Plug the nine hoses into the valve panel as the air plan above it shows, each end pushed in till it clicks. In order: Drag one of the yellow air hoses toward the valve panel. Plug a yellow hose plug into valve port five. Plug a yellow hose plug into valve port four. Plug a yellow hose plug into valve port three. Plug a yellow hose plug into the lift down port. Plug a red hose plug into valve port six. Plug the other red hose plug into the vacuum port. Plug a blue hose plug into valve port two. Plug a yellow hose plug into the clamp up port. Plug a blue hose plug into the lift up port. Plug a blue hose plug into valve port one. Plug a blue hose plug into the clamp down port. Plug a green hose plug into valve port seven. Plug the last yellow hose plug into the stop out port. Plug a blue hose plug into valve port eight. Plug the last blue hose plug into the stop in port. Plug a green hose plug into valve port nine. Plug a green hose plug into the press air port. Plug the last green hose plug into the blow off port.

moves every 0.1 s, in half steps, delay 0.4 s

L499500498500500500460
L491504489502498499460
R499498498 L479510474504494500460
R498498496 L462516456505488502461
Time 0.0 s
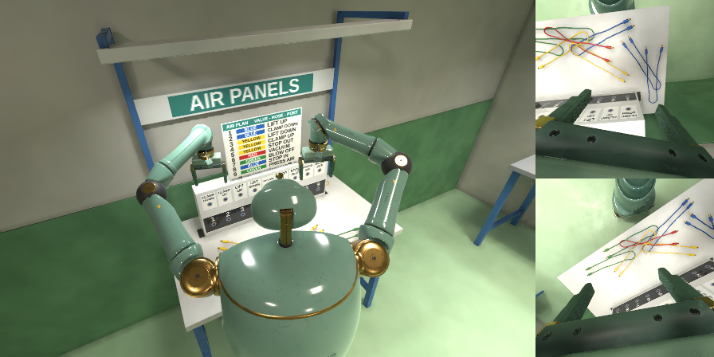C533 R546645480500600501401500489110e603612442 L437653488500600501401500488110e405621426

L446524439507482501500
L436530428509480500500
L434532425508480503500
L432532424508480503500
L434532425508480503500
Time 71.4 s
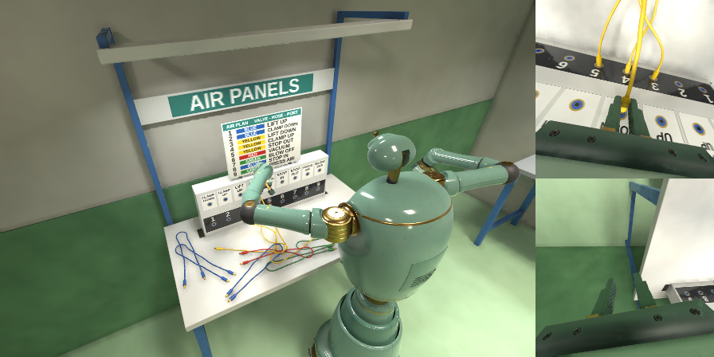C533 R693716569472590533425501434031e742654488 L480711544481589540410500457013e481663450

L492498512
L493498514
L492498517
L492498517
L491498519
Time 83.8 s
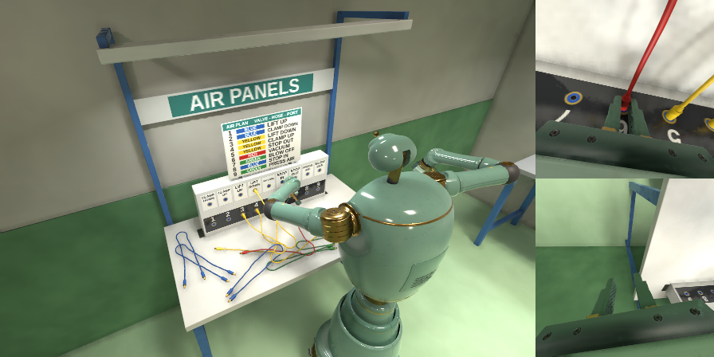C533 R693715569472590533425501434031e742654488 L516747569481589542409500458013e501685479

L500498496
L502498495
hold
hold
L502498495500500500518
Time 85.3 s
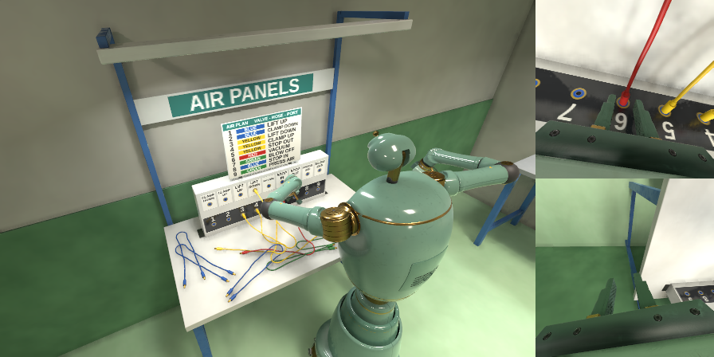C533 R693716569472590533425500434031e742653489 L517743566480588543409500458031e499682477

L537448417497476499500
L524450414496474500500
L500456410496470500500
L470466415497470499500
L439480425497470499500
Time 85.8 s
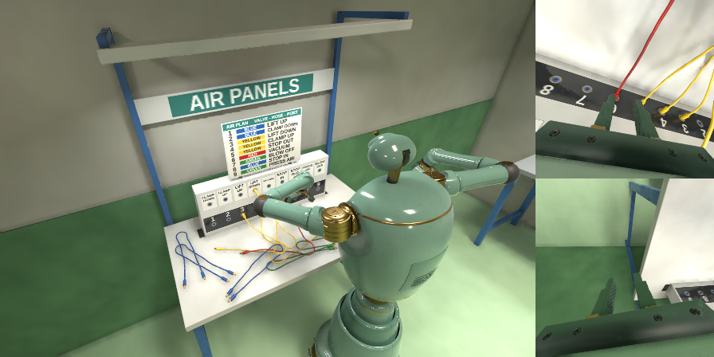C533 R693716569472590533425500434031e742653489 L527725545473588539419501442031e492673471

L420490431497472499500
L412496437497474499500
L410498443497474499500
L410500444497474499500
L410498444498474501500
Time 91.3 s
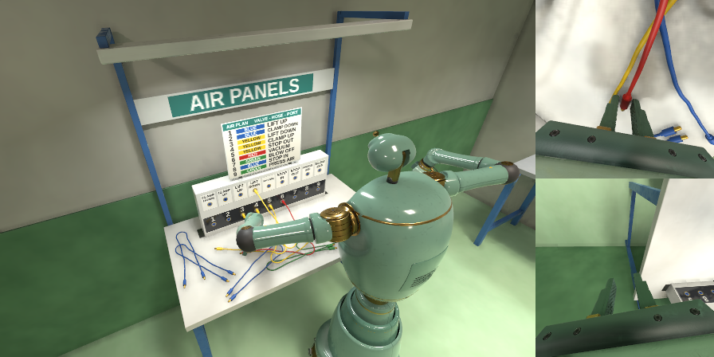C533 R693716569472590533425501434031e742654489 L461763489470595498507500400021e478674426

L500512496
L500508500
hold
hold
L500500500500500500479
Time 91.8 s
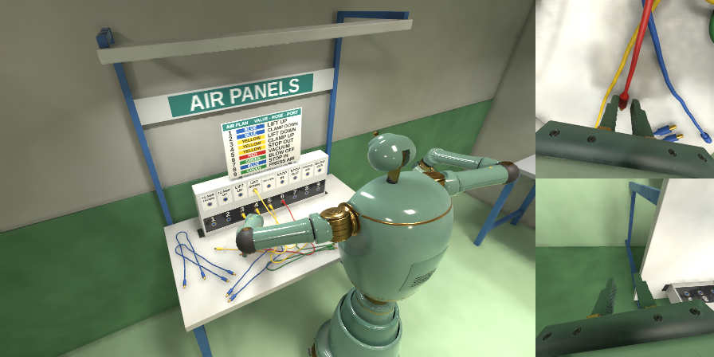C533 R693716569472590533425501434031e742654488 L462763486470595498507500400021e478674424

hold
hold
hold
L499496498
L499484498
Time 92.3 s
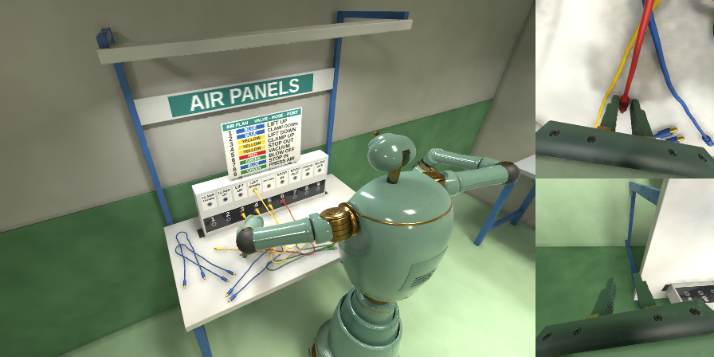C533 R693716569472590533425501434031e742654488 L462764486470595498507500400020e478675424

L500470500
L503466501
L502470499
L500482500
L500494500
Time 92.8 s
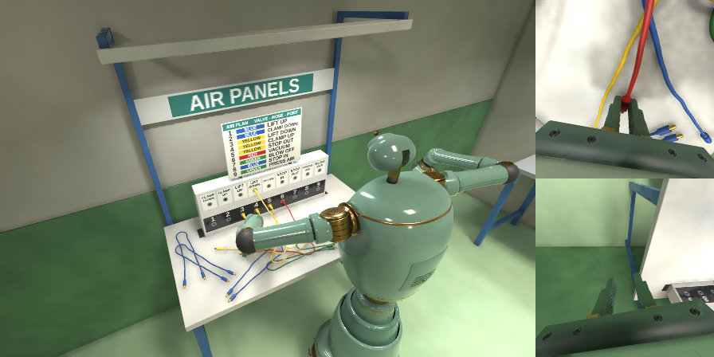C533 R693716569472590533425501434031e742654488 L461762486470595498506500400014e478674424

hold
hold
hold
L502470499500502500500
L505440502500504500500
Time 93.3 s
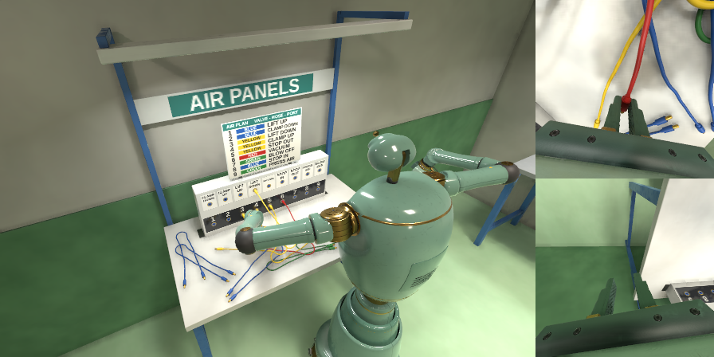C533 R693716569472590533425501434031e742654489 L462757486470595498507500400014e478672422

L514420507501514502500
L524410513499524503500
L533408518499530503500
L541414523499534503500
L550424532500536504500
L557434542500534504500
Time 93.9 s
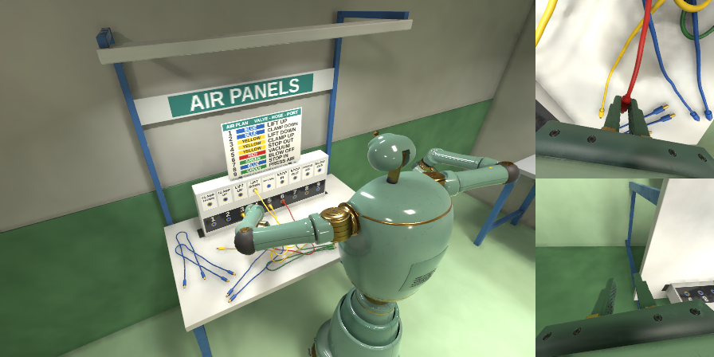C533 R693716569472590533425501434031e742654488 L463748486469595499504501400014e478668418

L563444550500534504500e494484540
L570452556502536504500
L572458557501534502500
L571460560501534502500
L567464564503534503500
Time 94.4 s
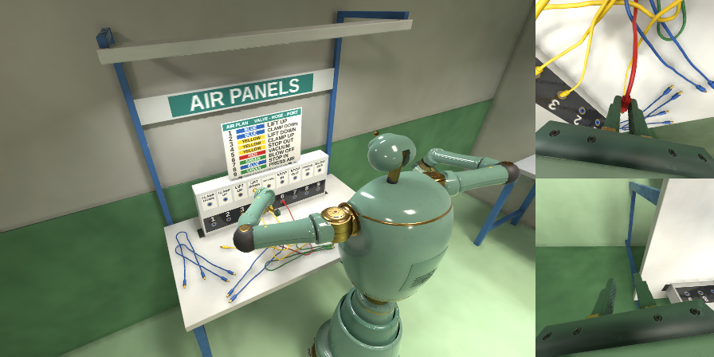C533 R693716569472590533425501434031e742654489 L474725493467594510473500404014e478664418

L561466566503534503500
L552470571503536503500
L539478575503534501500
L521484585503534501500
L505490592505534502500
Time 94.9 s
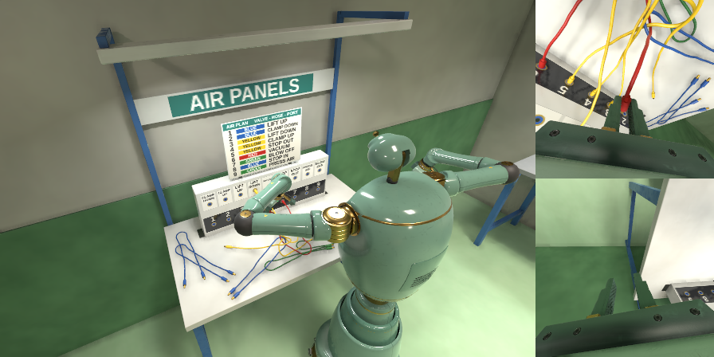C533 R693716569472590533425501434031e742654489 L495712511469592523441500419014e477660434

L494494597505534502500
L487498592505530502500
L482498575504518500500
L479498556504508500500
L485498529
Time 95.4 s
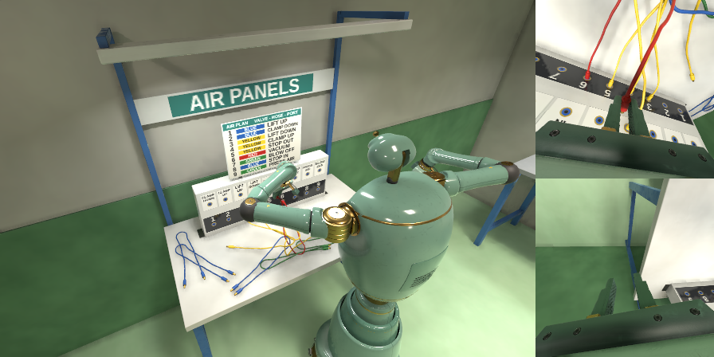C533 R693716569472590533425501434031e742654488 L504706533476591534417499444014e481661452

hold
hold
L499500498
hold
hold
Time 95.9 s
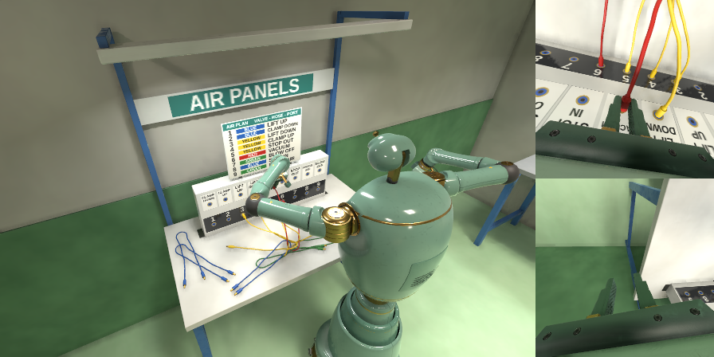C533 R693716569472590533425501434031e742654488 L501706551482590539410500457014e485664462

hold
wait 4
L498510505
L494522511
L493528514501500502500
L492524512503500501500
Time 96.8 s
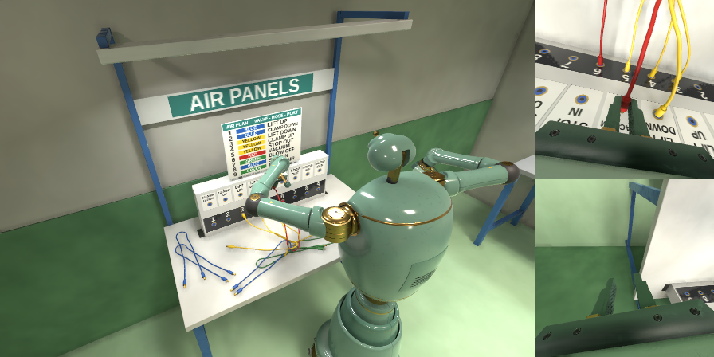C533 R693716569472590533425501434031e742654488 L501706551481590540410500457014e485664462

L494514511
L495504509
L496500511
L494500511
L494498511
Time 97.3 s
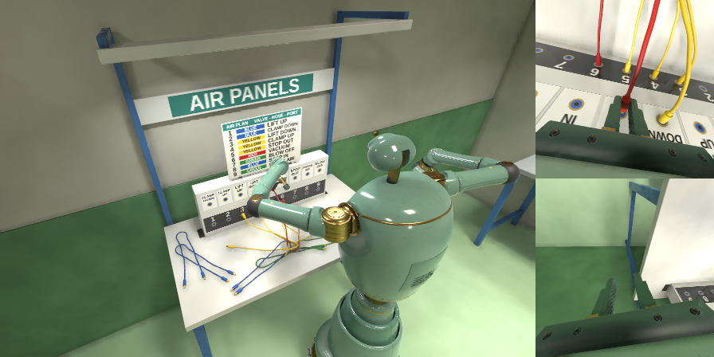C533 R693716569472590533425501434031e742654488 L499712554481590540410500457013e486667463

L494498511
L493498514
L490498518e506490513
L490498518e506490513
L489498518e507500510
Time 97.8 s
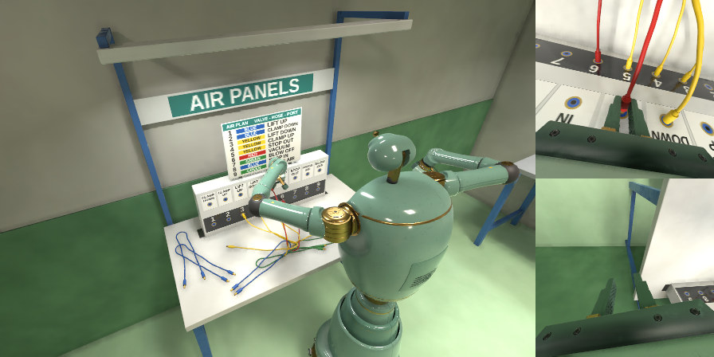C533 R693716569472590533425501434031e742654488 L498713557481589540410500457013e487668465

L491498515
hold
hold
L497498503
L501498497
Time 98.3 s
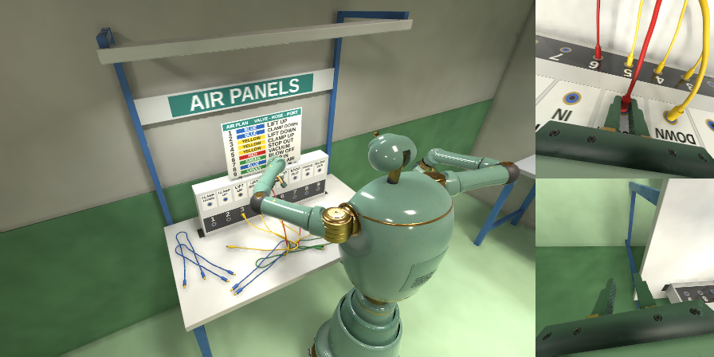C533 R693715569472590533425501434031e742653489 L496713560482590539410500457013e489667468

L503498497
hold
L501498497
hold
L501498497500500500518
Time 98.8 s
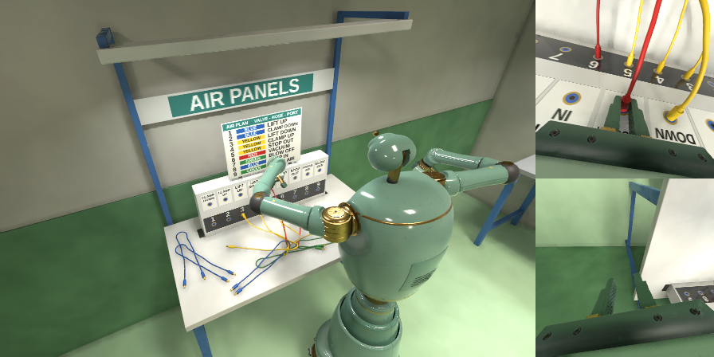C533 R693716569472590533425500434031e742653489 L496713560481590540410500457013e488667467

hold
L501498497
hold
L501496497
L507474486
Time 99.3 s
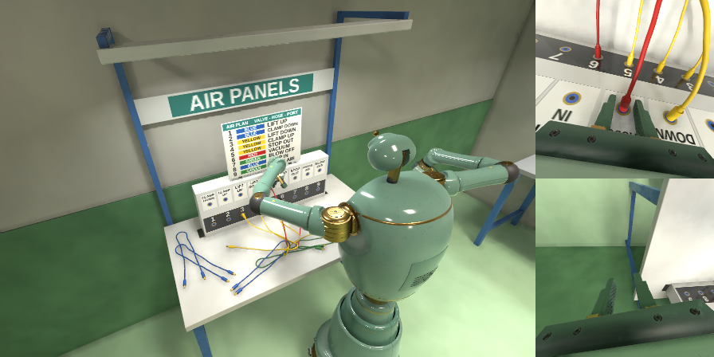C533 R693716569472590533425501434031e742653489 L497713560481589541410500457031e488667467

L511450471500504500500
L512450444500520500500
L512462422500536500500
L511478409500546500500
L509490405497552499500
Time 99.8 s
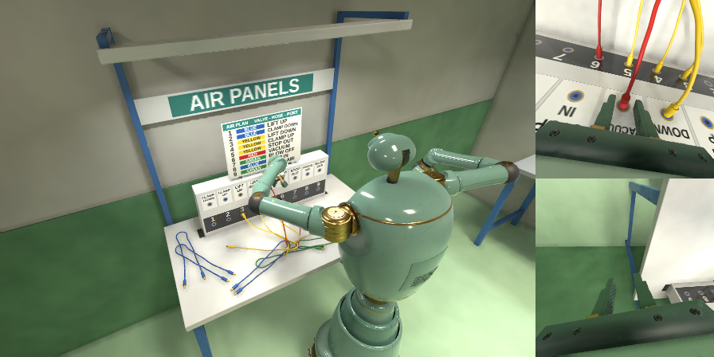C533 R693716569472590533425500434031e742653489 L497710558481589541410500457031e488666466

L504498408497554499500
L497504413499554498500
L487512418499554498500
L478518424497554499500
L468526431497554499500
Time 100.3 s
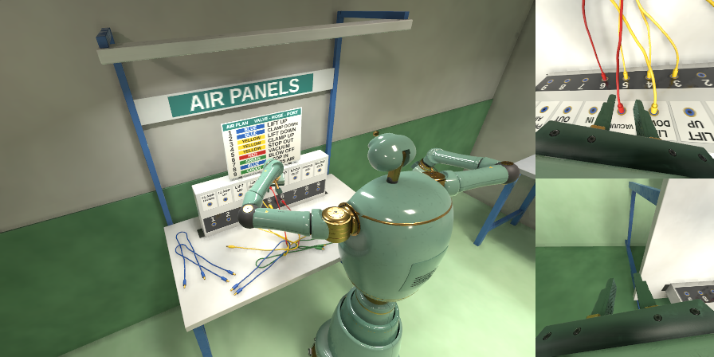C533 R693716569472590533425500434031e742653489 L500701535497589545400500494031e479664445

L457534436499554498500
L449540438499554498500
L445542442500552500500
L441544444500552500500
L441544444500554500500
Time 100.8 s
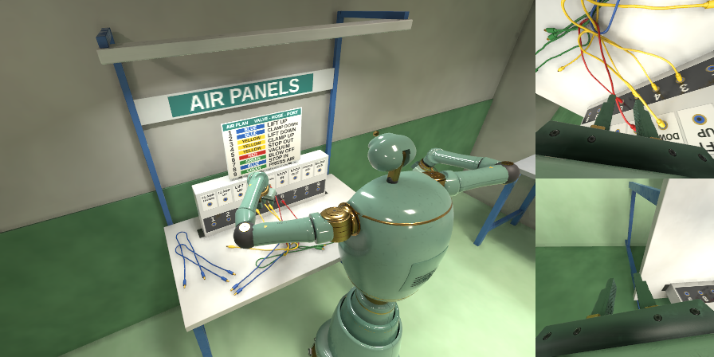C533 R693716569472590533425500434031e742653489 L494706514520590540410500545031e478665422

L444544445500554500500
L444546445501552502500
L441546444499552503500
L441546444499552503500
L445544442501554502500
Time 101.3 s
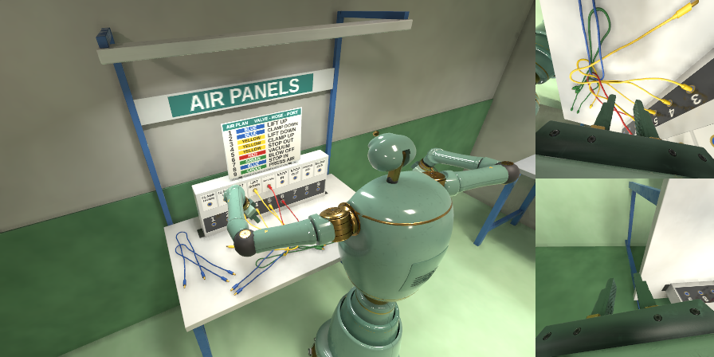C533 R693716569472590533425500434031e742653489 L479717500536589527439500580031e479667414

L447542438501554502500
L450542435499552503500
L454542433499552503500e500510520
L457538432499552503500
L462534432499548503500
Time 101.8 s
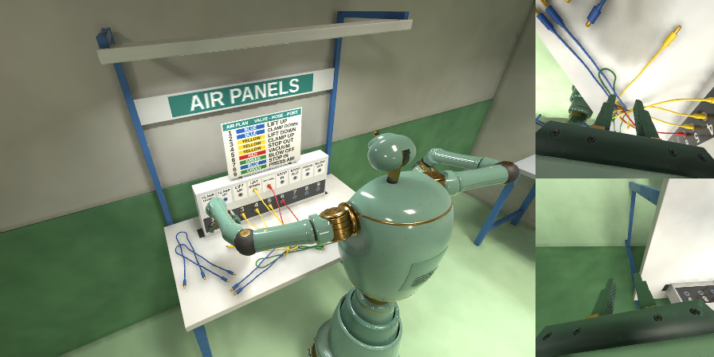C533 R693716569472590533425501434031e742653489 L462731482545589505491499600031e478671420

L471528441499540503500
L478520457499530503500
L490510478499516503500
L497502495
hold
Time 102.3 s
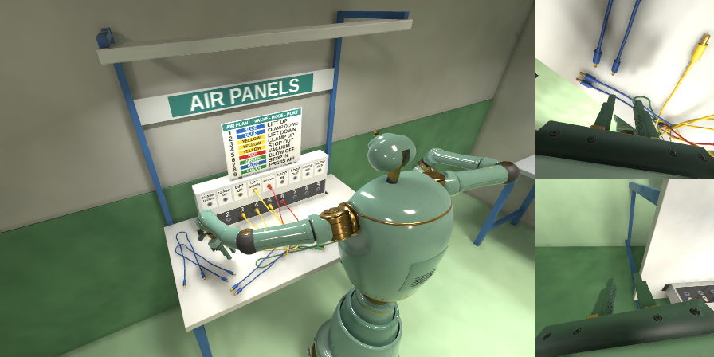C533 R693716569472590533425501434031e742653489 L450742464542590484538499593031e479675424

hold
L497526497
L493550494
L491556495
L491554495
L497548497
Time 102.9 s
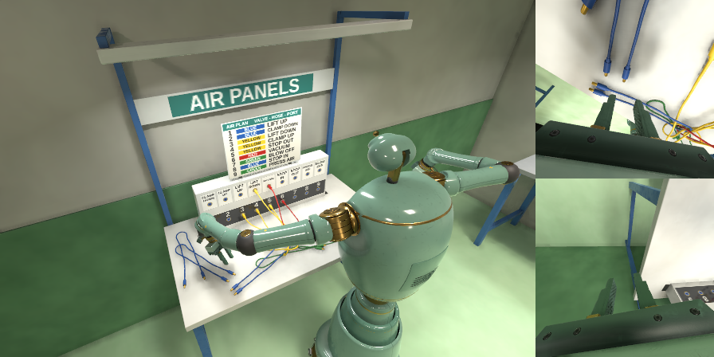C533 R693716569472590533425501434031e742653489 L448744460539590479547500588031e479676424

L500540500
L498536501501498502500
L498530501
L500516500
hold
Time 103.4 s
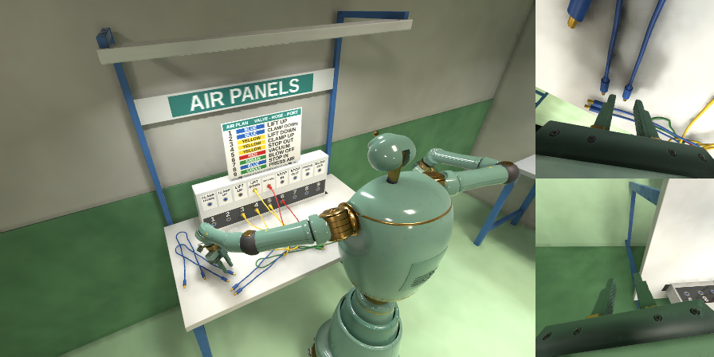C533 R693716569472590533425501434031e742653489 L446757458539590479547500588031e481684431

hold
hold
L500500500500500500469
hold
L500500500
